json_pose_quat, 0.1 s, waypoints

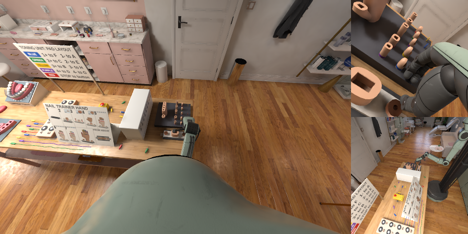R 560 -132 897, 2 0 -100, 98 -18 2, 36, tips 18 37 146, 31 92 151, 11 92 150, -14 48 79. Base. Head -6 55. Camera 103 -5 1722, 57 -6 -82, -10 -99 0
{"arm": {"position": [0.560, -0.132, 0.897], "rotation": [0.006, 0.767, 0.642, 0.008], "gripper": 0.036, "thumb": [0.018, 0.037, 0.146], "index": [0.031, 0.092, 0.151], "middle": [0.011, 0.092, 0.150], "ring": [-0.014, 0.048, 0.079]}, "base": [0.000, 0.000, 0.000], "head": [-0.104, 0.960]}

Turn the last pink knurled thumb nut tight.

{"arm": {"position": [0.540, -0.124, 0.891], "rotation": [-0.002, 0.769, 0.639, 0.003], "gripper": 0.046, "thumb": [0.015, 0.022, 0.149], "index": [0.030, 0.087, 0.150], "middle": [0.008, 0.087, 0.151], "ring": [-0.014, 0.048, 0.078]}, "base": [0.000, 0.000, -0.002], "head": [-0.106, 0.959]}
